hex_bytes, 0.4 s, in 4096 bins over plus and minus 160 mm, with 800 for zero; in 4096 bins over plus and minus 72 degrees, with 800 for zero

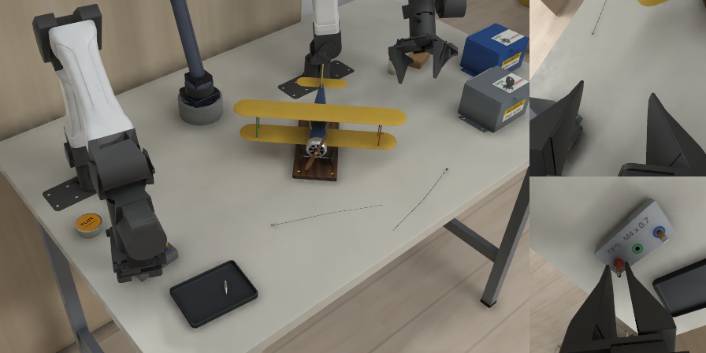R -211 827 724, 1 100 -1, 97 0 23, 17. L 328 757 1185, 1 68 -74, -83 42 37, 75. Camera 1665, 0 66 75, 100 0 0

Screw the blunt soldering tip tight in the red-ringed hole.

7D881C8067FB8012C8C51800800800800800800000
